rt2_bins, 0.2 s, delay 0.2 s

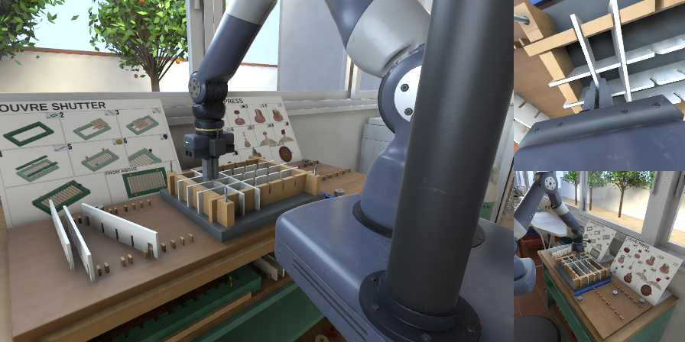R 466 181 83, 1 0 -100, 27 -96 0, 4. Base. Camera -182 360 317, 87 -40 -29, -42 -91 2

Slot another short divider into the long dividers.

0 128 128 128 128 128 128 220 128 128 128
